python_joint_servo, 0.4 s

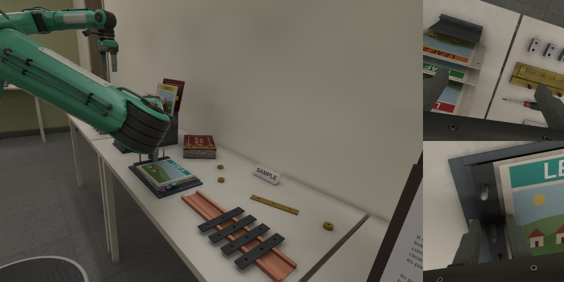R joints 53 41 -72 104 -119 89 65, 535 -191 40, 0 -1 -100, -10 -99 1, 31. L joints 111 45 -99 108 106 -91 62, 543 198 363, 0 0 -100, 0 100 0, 110. Torso joints 692. Base. Camera 97 -930 395, 69 66 -31, 71 -71 6
right.servo_j([0.922, 0.709, -1.258, 1.810, -2.074, 1.561, 1.132])
right.gripper.move(0.031)
left.servo_j([1.943, 0.777, -1.723, 1.881, 1.854, -1.596, 1.088])
left.gripper.move(0.110)
torso.move(0.692)
base.move(0.000, 0.000, 0.000)

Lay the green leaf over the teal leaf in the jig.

right.servo_j([0.961, 0.732, -1.220, 1.871, -2.026, 1.599, 1.134])
